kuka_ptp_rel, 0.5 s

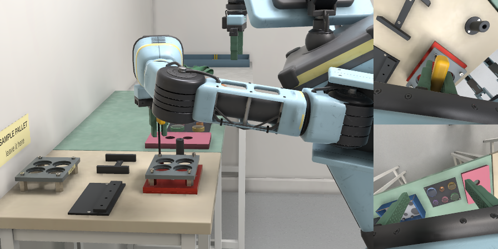R joints 25 120 28 110 126 -99 31, 375 -398 247, 0 0 -100, 0 100 0, 110. L joints 128 18 -85 89 99 -98 -167, 511 42 110, 0 -1 -100, -86 -51 0, 15. Torso joints 385. Base. Camera 127 1398 511, 22 -94 -26, -98 -22 -2

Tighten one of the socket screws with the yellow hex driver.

R: PTP_REL {A1 -0.21, A2 -0.18, A3 -0.19, A4 0.20, A5 -0.22, A6 0.22, A7 0.02}
L: PTP_REL {A1 1.66, A2 -0.36, A3 -0.28, A4 -1.21, A5 1.80, A6 -0.53, A7 16.78}
L: GRIP(0.4)
SET_torso({t1 2.0})
